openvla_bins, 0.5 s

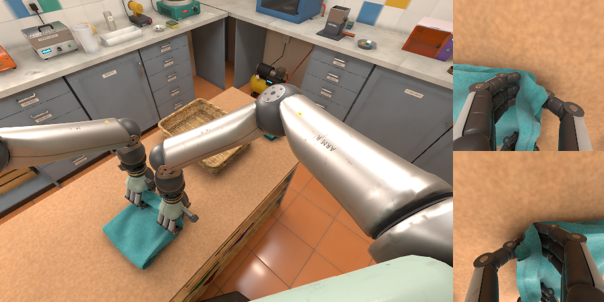R -166 237 717, -7 71 70, -56 55 -62, 18, tips 0 -14 140, 23 20 145, 0 21 144, -23 22 144. L -294 170 774, -7 72 69, 57 -54 62, 19, tips 0 15 140, 23 -22 144, 0 -23 145, -23 -23 145. Base. Camera 720, 0 -65 -76

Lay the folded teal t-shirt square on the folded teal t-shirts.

127 130 126 125 127 130 21 128 119 134 128 129 129 128 130 130 128 129 130 126 130 126 125 128 129 22 128 137 134 128 127 130 128 127 130 128 127 130 128 128 128
